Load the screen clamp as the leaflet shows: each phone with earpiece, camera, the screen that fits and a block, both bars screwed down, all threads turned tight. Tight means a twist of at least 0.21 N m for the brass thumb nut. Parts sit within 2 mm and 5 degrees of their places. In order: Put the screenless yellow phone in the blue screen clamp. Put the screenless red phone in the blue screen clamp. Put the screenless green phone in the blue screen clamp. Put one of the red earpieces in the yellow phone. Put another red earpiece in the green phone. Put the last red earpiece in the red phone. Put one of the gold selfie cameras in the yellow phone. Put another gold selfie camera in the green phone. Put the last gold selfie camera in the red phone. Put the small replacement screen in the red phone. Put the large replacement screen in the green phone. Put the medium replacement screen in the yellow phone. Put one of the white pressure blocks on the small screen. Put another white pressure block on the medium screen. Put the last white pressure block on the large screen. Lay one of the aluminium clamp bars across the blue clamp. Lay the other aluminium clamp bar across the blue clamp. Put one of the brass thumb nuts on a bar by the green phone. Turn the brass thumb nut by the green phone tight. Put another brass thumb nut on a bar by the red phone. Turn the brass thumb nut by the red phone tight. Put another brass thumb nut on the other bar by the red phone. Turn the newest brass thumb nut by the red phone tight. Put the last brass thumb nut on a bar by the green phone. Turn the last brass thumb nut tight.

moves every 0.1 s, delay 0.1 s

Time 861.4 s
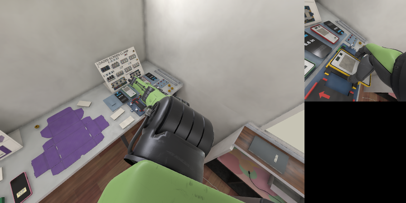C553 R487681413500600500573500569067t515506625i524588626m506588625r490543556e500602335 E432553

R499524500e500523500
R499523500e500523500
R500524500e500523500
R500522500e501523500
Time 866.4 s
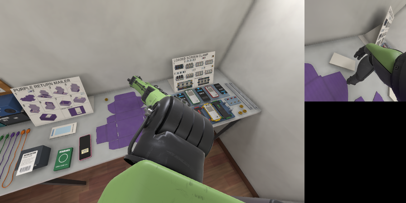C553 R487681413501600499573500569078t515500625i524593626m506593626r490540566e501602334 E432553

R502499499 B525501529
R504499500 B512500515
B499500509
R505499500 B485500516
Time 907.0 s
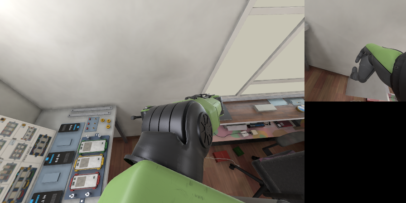C553 R494669345500600500512500599008t517531606i518564608m506543574r490540566e563597317 E432553

B498500524
R499500500 B499500535
B499500545
R497500500 B500500554
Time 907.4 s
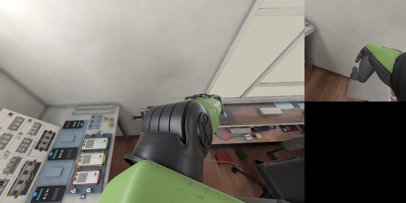C553 R493669345500600500511500599008t517531606i518564608m506543574r490540566e561597318 E432553

B499500562
B499500569
B499500575
R499500500 B499500579
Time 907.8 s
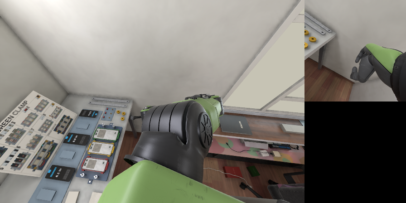C553 R493669345500600500511500599008t517531606i518564608m506543574r490540566e561597317 E432553

B499500582
B499500584
B499500585
B498500583
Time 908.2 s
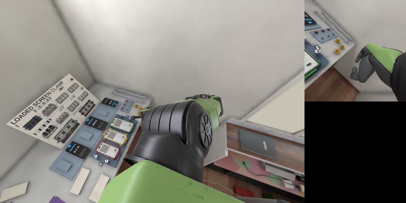C553 R493669345500600500511500599008t517531606i518564608m506543574r490540566e561597317 E432553

B498500581
B499500576
B499500571
B499500563
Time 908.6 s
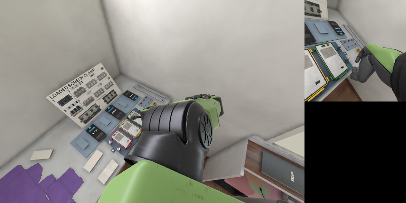C553 R493669345500600500511500599008t517531606i518564608m506543574r490540566e561597317 E432553

B499500555
R501500500 B500500546
R501500500 B500500536
R501500500 B500500525
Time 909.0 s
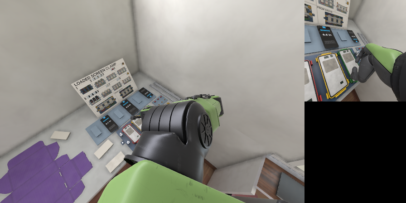C553 R493669345500600500511500599008t517531606i518564608m506543574r490540566e561597317 E432553

B499500514
R502500500
hold
hold
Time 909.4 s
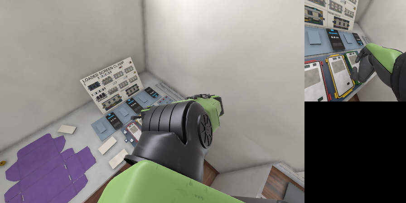C553 R494669345500600500511500599008t517531606i518564608m506543574r490540566e562597317 E432553

hold
hold
R500502505500495500500
R501504512501490501500
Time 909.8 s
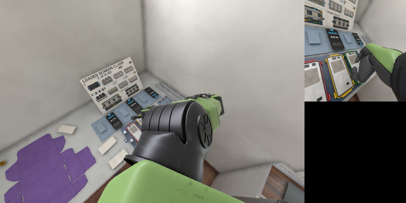C553 R494669345500600500511500599008t517531606i518564608m506543574r490540566e562597318 E432553

R502506518501486501500
R502506521501483500500
R503505523501481499500
R504502522500480498500
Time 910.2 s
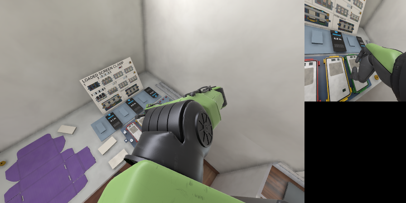C553 R494671352500600501493499600008t517531606i518564608m506543574r490540566e562589324 E432553

R503500521500480498500
R503500521499480497500
R502499520499481496500
R502499518499481495500
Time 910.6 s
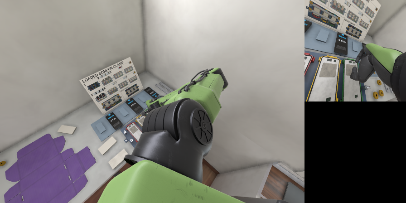C553 R496672361502600501465499594008t517531606i518564608m506543574r490540566e559574335 E432553

R501499517498481495500
R502500516497482495500
R504501516495482494500
R507502517494483494500
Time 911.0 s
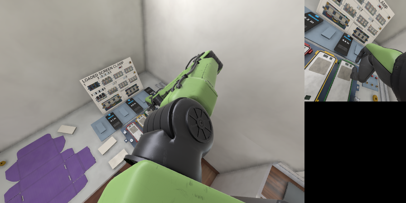C553 R497672368509600500441505581008t517531606i518564608m506543574r490540566e551563344 E432553

R512503519494484495500
R517502522494487497500
R526501528495492500500
R532500533496497503500
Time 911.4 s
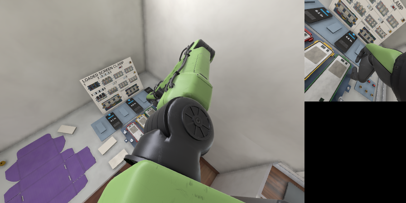C553 R502673376517598495425516564008t517531606i518564608m506543574r490540566e543557348 E432553

R537498538499502506500
R538496542503505508500
R538494544506506509500
R537492541507507509500
